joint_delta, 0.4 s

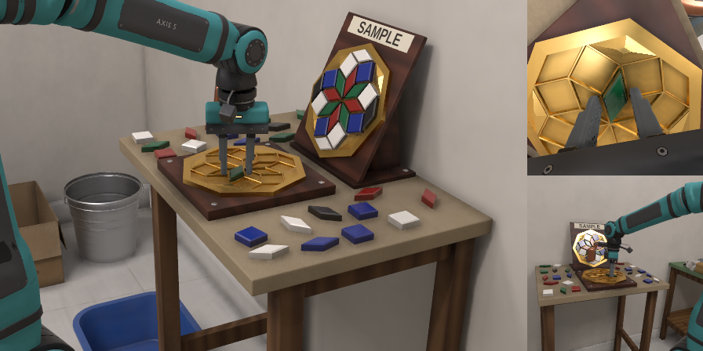R joints -18 -11 123 0 68 -48, 500 141 45, -1 0 -100, -91 40 1, 35. Camera -67 -995 579, 44 80 -40, 88 -48 1

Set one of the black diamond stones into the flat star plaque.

R502498493500510499505
